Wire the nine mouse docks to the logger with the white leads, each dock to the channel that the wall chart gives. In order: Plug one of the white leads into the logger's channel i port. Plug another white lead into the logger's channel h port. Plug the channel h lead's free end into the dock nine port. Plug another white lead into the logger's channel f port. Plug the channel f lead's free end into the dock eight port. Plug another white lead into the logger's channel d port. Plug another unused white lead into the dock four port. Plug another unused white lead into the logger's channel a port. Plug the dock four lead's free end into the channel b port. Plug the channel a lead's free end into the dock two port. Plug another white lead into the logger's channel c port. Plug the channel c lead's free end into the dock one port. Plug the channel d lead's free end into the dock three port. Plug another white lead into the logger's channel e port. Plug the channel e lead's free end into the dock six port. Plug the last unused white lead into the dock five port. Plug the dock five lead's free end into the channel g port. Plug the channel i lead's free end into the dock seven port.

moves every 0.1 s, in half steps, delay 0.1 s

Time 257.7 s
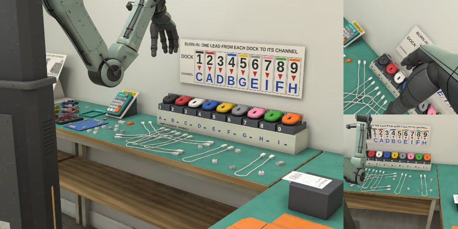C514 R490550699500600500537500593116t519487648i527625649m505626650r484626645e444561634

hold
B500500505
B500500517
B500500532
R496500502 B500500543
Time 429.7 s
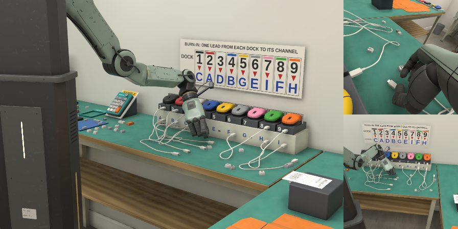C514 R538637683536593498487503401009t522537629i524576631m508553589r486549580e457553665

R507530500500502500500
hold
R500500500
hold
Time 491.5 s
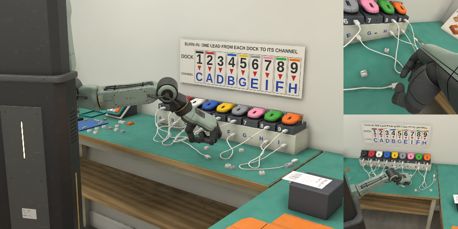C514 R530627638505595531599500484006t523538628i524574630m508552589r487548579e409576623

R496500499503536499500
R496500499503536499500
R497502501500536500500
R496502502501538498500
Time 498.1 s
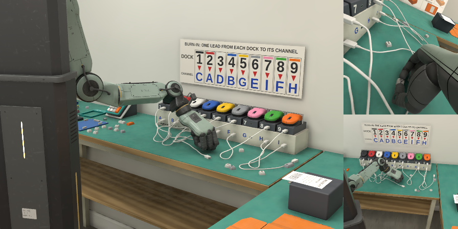C514 R534642664518597516566500425004t522538629i524570632m508552589r487548579e426573634

Rt501505497i501495496m500500496r500500496
hold
Rt500507498i501494498m500500496r500500496
Rm500500496r500500497
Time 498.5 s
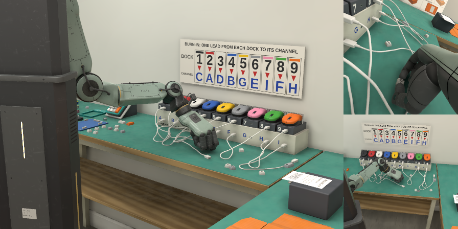C514 R534642664518597516566501425004t523538628i524570631m508552585r487548575e426574634

Rm500500496r500500497
R500496500498498499500m500500496r500501497
R500486500498492499500
R500484500500484500500i501493496m500500496r500501497
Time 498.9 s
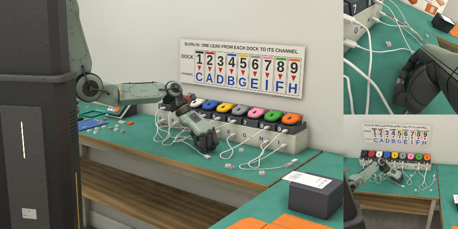C514 R534641664518597516567500426004t522538629i524570631m508553580r487549572e425574634

R500490500500476500500
R501496498501470498500m500501497r500501497
R501500498501468498500
R501500498500466500500
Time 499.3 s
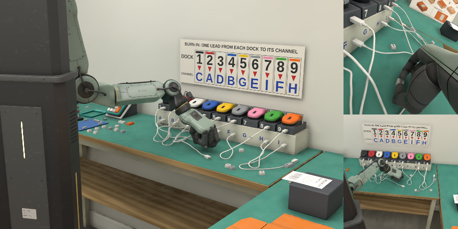C514 R534639664514597519582500443005t522538629i524570631m508553576r486550568e421575630

R498500499502466501500t501506497m500501499r500502499
R498500499502468501500
R500500500500468500500
R500500500501468498500
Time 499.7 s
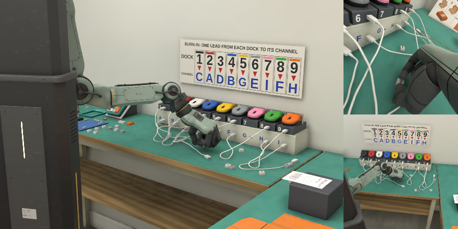C514 R534639664508597522593501463005t522538629i524569631m508554576r486552567e419575628

R501500498501468498500
R501500498500468500500
R501498498500470500500
R500504500501476498500
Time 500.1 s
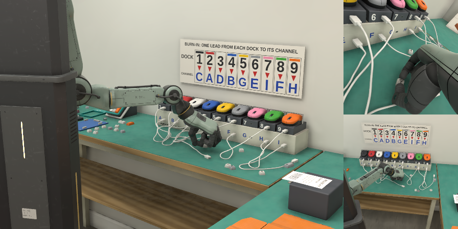C514 R534639664503597523599500487005t522538629i524569631m508554576r486552567e419575627

R498512499500484500500
R498514499500492500500
hold
R500502500
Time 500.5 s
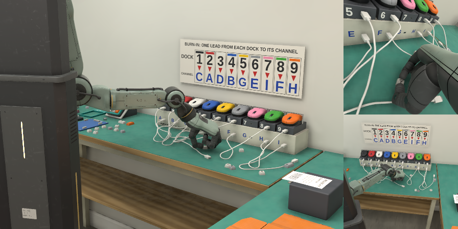C514 R534642664501597524600500497005t522538629i524569631m508554576r486552567e420575627

hold
hold
Rt500503499i500497499
Rt499500500i500499500
Rt500499500i500501500
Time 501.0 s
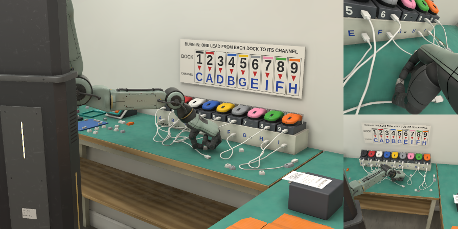C514 R534642664501597524600500497005t522538629i524570631m508554576r486552567e420575627

hold
Rt501498500i500502500
Ri500502500
Rt500495500i499507500m500499504r500498503
